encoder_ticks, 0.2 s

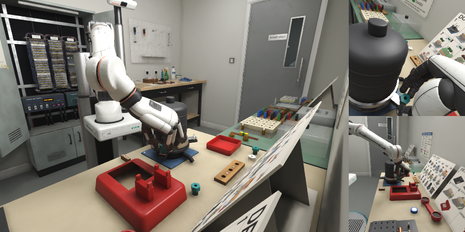R joints 18 34 81 18 83 -105, 660 -35 89, -22 17 -96, 63 78 -1, 26, tips 21 44 176, 34 93 178, 9 91 177, -13 57 87, -30 58 78. Torso joints 465. Base. Camera 1123 -361 361, -74 61 -29, 63 77 1
2256,2434,2975,2257,2997,856,26,21,44,176,34,93,178,9,91,177,-13,57,87,-30,58,78,465,0,0,2048

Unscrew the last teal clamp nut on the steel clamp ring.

2257,2315,3155,2400,2733,1084,27,21,44,176,34,92,178,9,91,177,-14,57,87,-30,58,78,465,0,0,2048
